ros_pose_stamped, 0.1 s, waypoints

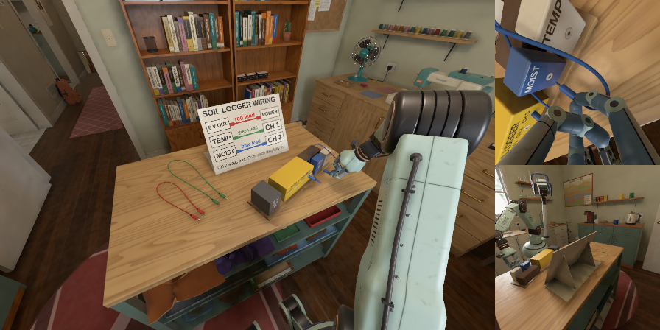R 365 -441 859, 44 10 -89, -88 -18 -45, 12, tips 0 28 100, 6 2 144, -7 1 144. Base. Camera 54 168 1413, 65 -38 -66, -51 -86 0
pose: {position: {x: 0.3654, y: -0.4415, z: 0.8588}, orientation: {x: -0.756, y: 0.613, z: -0.141, w: 0.182}}
gripper: {position: 0.0116}
thumb: {thumb_x: 0.0000, thumb_y: 0.0283, thumb_z: 0.1005}
index: {index_x: 0.0060, index_y: 0.0015, index_z: 0.1436}
middle: {middle_x: -0.0068, middle_y: 0.0013, middle_z: 0.1439}
base: {forward: 0.0000, left: 0.0000, turn_left: 0.000}

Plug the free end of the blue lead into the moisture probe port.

pose: {position: {x: 0.3684, y: -0.4406, z: 0.8588}, orientation: {x: -0.749, y: 0.619, z: -0.147, w: 0.185}}
gripper: {position: 0.0000}
thumb: {thumb_x: 0.0000, thumb_y: 0.0282, thumb_z: 0.1006}
index: {index_x: -0.0034, index_y: 0.0001, index_z: 0.1385}
middle: {middle_x: 0.0009, middle_y: 0.0009, middle_z: 0.1401}
base: {forward: 0.0001, left: -0.0003, turn_left: 0.000}
